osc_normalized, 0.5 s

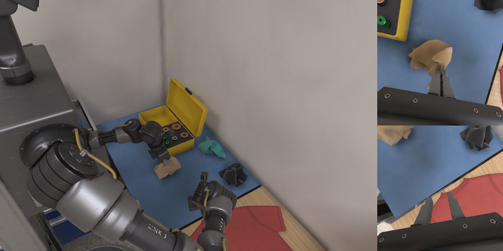R 475 -192 143, 24 35 -91, 93 -36 11, 33. L 459 89 126, 25 -5 -97, -1 -100 5, 2. Base. Camera 88 -672 1072, 41 64 -65, 85 -52 3

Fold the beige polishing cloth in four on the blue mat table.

[0.000, 0.000, 0.000, 0.000, 0.000, 0.000, 0.39, 0.005, -0.427, -0.406, 0.012, 0.180, -0.004, 1.00, 0.000, 0.000, 0.000]
